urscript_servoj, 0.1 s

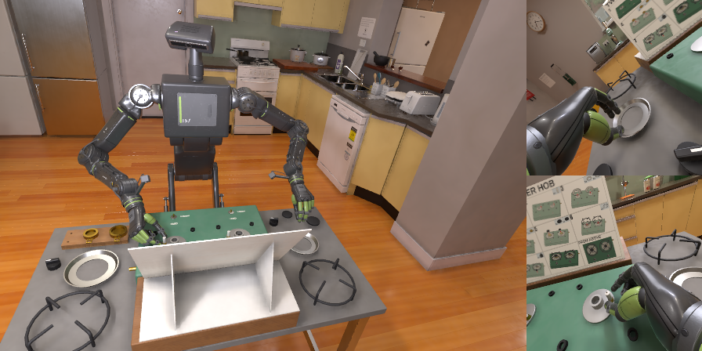R joints 19 41 -35 102 29 -35 81, 547 -154 91, 30 73 -62, 93 -37 1, 11, tips 15 29 124, 15 65 125, 7 44 74, -10 41 65, -22 40 59. L joints -5 64 -18 111 4 -31 62, 487 374 79, 43 1 -90, -90 0 -43, 21, tips 15 -29 125, 23 -65 126, 6 -65 125, -10 -40 66, -21 -39 60. Torso joints 425. Camera 1334 -94 799, -82 28 -50, 26 96 11
servoj([0.3339, 0.7112, -0.6039, 1.7794, 0.5067, -0.6025, 1.4213]) # right
rq_move(226) # right
set_thumb([0.015, 0.029, 0.124]) # right
set_index([0.015, 0.065, 0.125]) # right
set_middle([0.007, 0.044, 0.074]) # right
set_ring([-0.010, 0.041, 0.065]) # right
set_little([-0.022, 0.040, 0.059]) # right
servoj([-0.0877, 1.1187, -0.3194, 1.9293, 0.0730, -0.5343, 1.0769]) # left
rq_move(198) # left
set_thumb([0.015, -0.029, 0.125]) # left
set_index([0.023, -0.065, 0.126]) # left
set_middle([0.006, -0.065, 0.125]) # left
set_ring([-0.010, -0.040, 0.066]) # left
set_little([-0.021, -0.039, 0.060]) # left
set_torso([0.425])

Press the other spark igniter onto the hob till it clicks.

servoj([0.3391, 0.7027, -0.6059, 1.7744, 0.5028, -0.6066, 1.4204]) # right
set_thumb([0.015, 0.028, 0.124]) # right
set_index([0.015, 0.064, 0.125]) # right
set_ring([-0.010, 0.040, 0.066]) # right
set_thumb([0.015, -0.028, 0.125]) # left
set_index([0.024, -0.066, 0.125]) # left
set_ring([-0.010, -0.041, 0.066]) # left
set_little([-0.021, -0.039, 0.059]) # left
